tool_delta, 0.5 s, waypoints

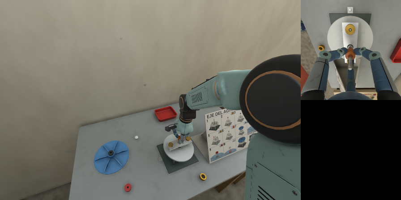R 164 558 384, 0 100 1, 17 -1 99, 19, tips 0 -18 147, 14 9 146, -15 9 146. Base. Camera 721, 0 61 79, 100 0 0

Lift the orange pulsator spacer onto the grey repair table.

R503500415500499500485t500517491i481486488m517489490 B499500500
